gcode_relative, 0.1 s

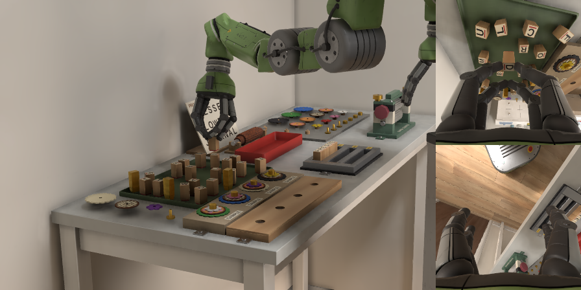R 341 -153 176, 0 0 -100, 34 94 0, 126, tips 18 -74 147, 18 74 147, -18 74 147, -18 -74 147. L 507 364 106, -25 22 -94, -65 -76 0, 15, tips 18 15 146, 18 -16 147, -18 -6 145, -18 5 146. Base. Camera -1139 847 497, 93 -28 -24, -30 -95 -3

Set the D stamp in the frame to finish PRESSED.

T2 G91 G1 X3.9 Y-15.6 Z1.3 A0.0 B0.1 C-8.9 S0.2
